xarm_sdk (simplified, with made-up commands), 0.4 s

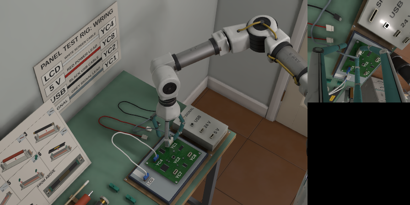R 520 -138 51, -12 7 -99, -97 18 13, 43, tips 0 -51 199, 16 0 199, -17 2 200. Base. Camera 142 731 1437, 29 -56 -78, -89 -46 0
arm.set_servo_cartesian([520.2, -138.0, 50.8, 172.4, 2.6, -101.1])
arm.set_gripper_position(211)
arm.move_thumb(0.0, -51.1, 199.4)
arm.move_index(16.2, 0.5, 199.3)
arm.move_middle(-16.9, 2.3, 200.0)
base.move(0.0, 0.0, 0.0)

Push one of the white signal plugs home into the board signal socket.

arm.set_servo_cartesian([520.2, -138.5, 49.4, 172.4, 2.5, -101.1])
arm.set_gripper_position(138)
arm.move_thumb(0.0, -51.6, 199.7)
arm.move_index(-10.0, -1.2, 191.5)
arm.move_middle(8.7, -0.6, 192.4)
